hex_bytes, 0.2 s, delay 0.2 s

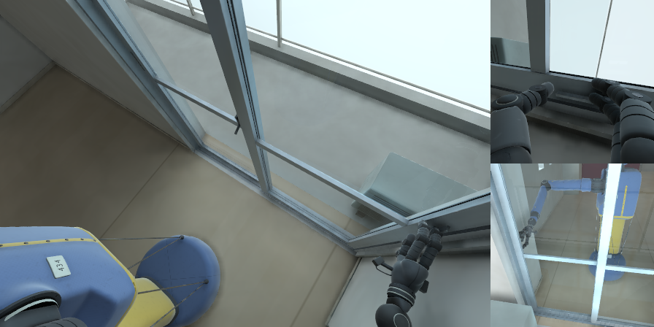R 400 795 72, 55 24 80, 11 -97 21, 66, tips 0 -45 177, 15 44 178, -15 43 178. Camera 1739, -14 91 39, 99 16 0

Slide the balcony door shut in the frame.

8B27F27DB8007FF8008D1800800800800800800800800800
